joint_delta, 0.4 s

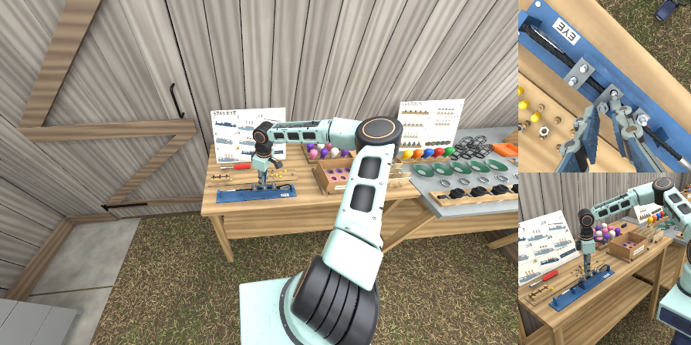R joints 41 71 73 100 -74 70 -3, 540 45 82, 1 0 -100, -83 56 -1, 17. Torso joints 438. Base. Camera 0 126 724, 68 -8 -73, -12 -99 0

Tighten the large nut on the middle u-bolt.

R497481478496521476815492
